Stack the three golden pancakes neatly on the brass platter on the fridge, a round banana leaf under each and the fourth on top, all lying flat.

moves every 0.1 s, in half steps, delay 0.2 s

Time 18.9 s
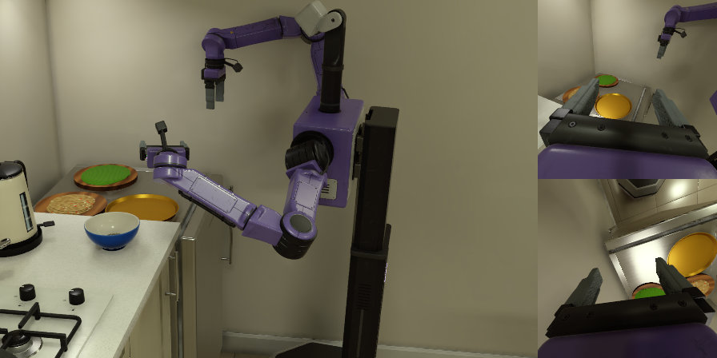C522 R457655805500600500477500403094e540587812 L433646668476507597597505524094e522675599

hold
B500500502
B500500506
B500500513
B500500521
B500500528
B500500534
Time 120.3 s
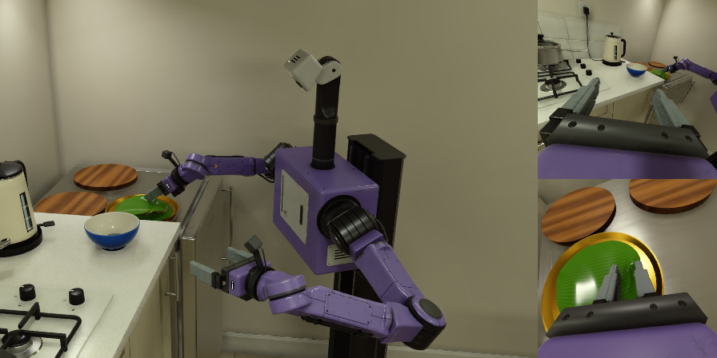C522 R406723755425561523530501595028e514705791 L476670556427507568568505573094e588698546

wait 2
R500488500
R500476496
R498468472
R496470444
R493478416
R492492404
R494512422
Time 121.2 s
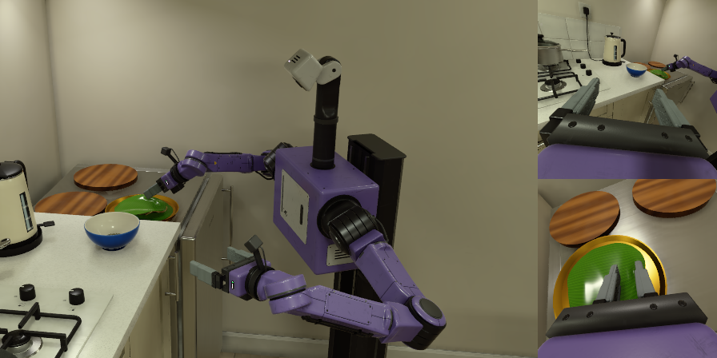C522 R406719751425561523530501595028e509702792 L476670556427507568568505573094e588698546

R498530448
R500538476
R501536490
R500524498500498500500
R500510500
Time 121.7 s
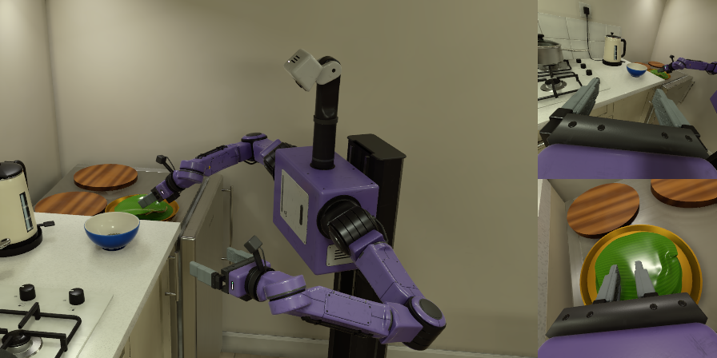C522 R405721736425561524530500595028e493688793 L476670556427507568568505573094e588698546

R500496500
R500486500
R500472500
R500464500
R500464500
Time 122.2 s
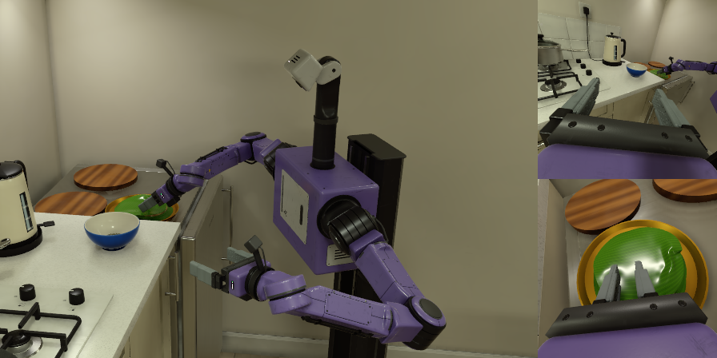C522 R405723736424561523529500596028e493688793 L476670556427507568568505573094e588698546

R500472500
R500484500
hold
hold
hold
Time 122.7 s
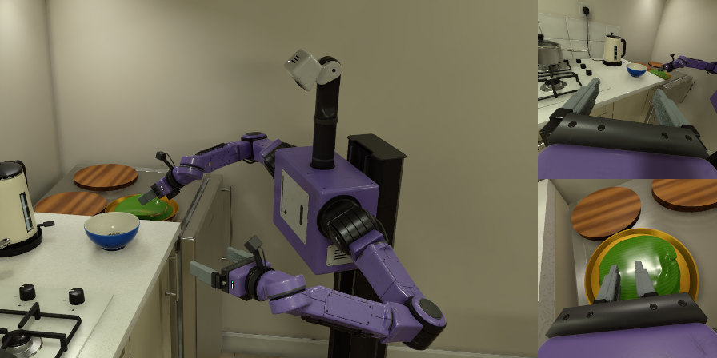C522 R405717736425561523529500596028e493688793 L476670556427507568568505573094e588698546

R495500508
R490500521
R481500544
R475502562
R470504577
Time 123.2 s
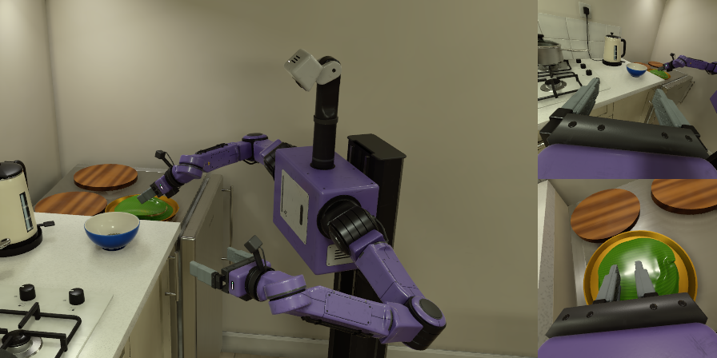C522 R403717738424561523529500596028e494689793 L476670556427507568568505573094e588698546

R468508577
R476520556
R485534533
R495538512
R498534504
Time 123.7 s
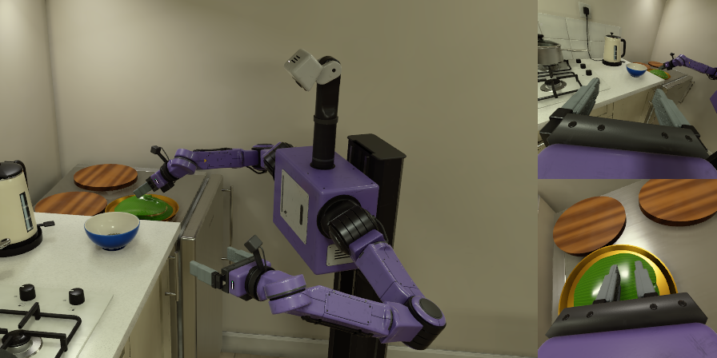C522 R398719752425561523529500596028e502698793 L476670556427507568568505573094e588698546

hold
hold
R500496500
R500486500
R500472500
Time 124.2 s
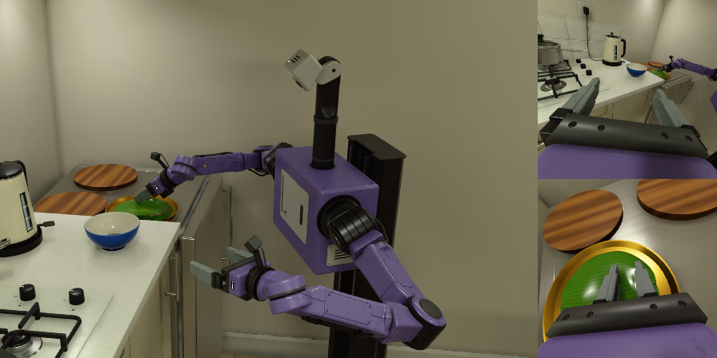C522 R397724753424561523529500596028e504699793 L476670556427507568568505573094e588698546

R500464500
R500464500
R500472500
hold
R500494500
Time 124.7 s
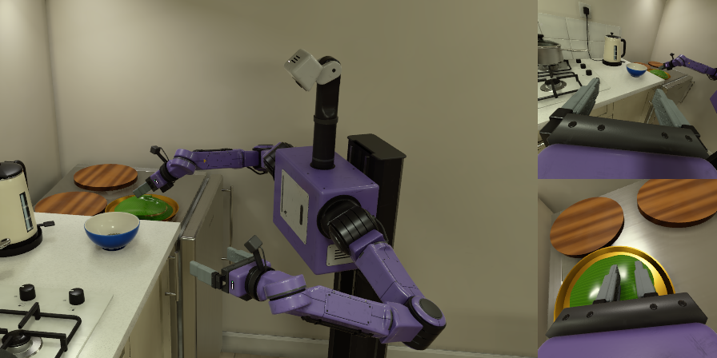C522 R397718753424561523529500596028e503698793 L476670556427507568568505573094e588698546

hold
hold
R506490502500500500540
R512480503500500500540
R524460504500500500537
R537440505
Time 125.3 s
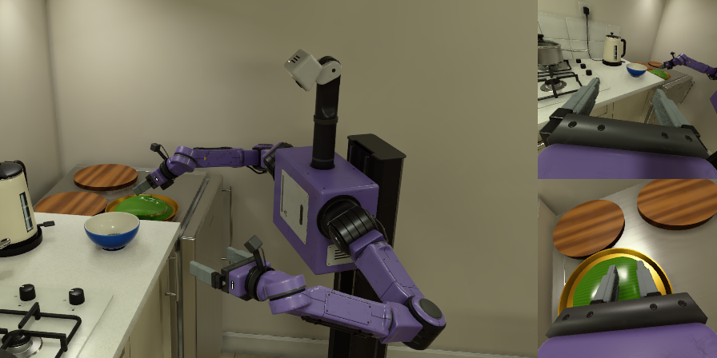C522 R398716753424561523529500596049e503698793 L476670556427507568568505573094e588698546

R549422508
R555412510
R555412510
R549420508
R537440507
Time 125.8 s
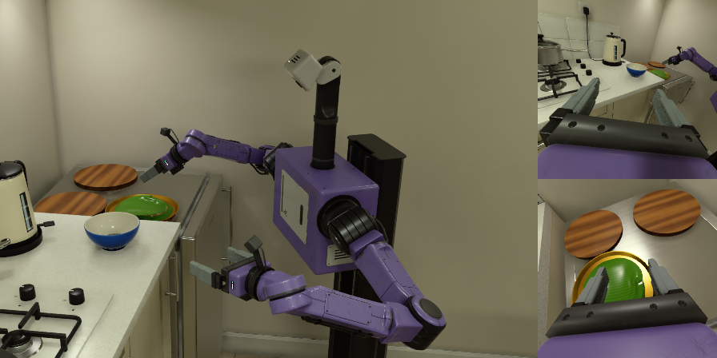C522 R407701755424561523529501596070e507700793 L476670556427507568568505573094e588698546

R524460504
R512480503
hold
R500498500
hold
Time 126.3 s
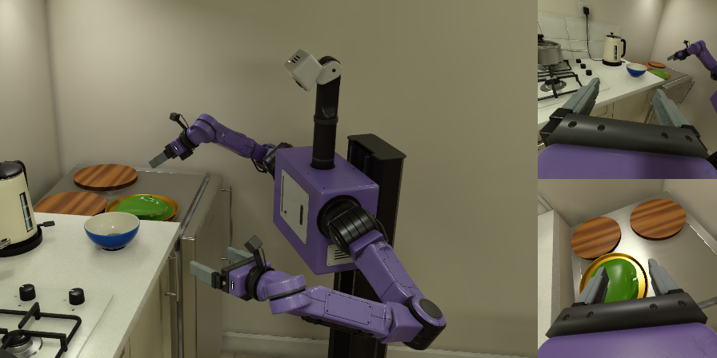C522 R413691756424561523529500596070e508699793 L476670556427507568568505573094e588698546

hold
hold
hold
hold
hold
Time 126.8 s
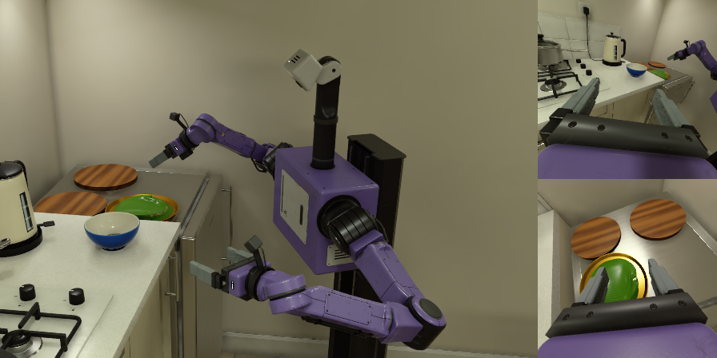C522 R413690756424561523529500596070e507699793 L476670556427507568568505573094e588698546

hold
hold
hold
hold
hold
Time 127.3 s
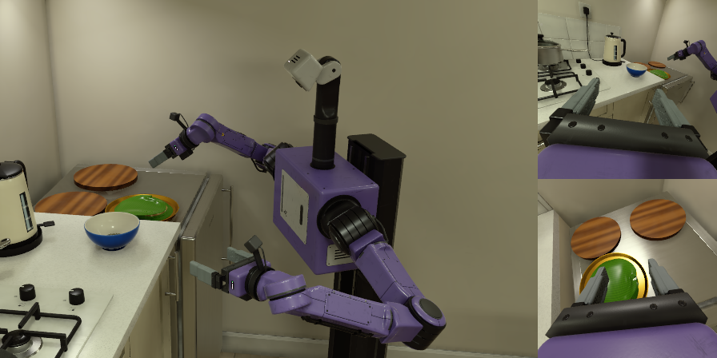C522 R413690756424561523529500596070e507699793 L476670556427507568568505573094e588698546

done
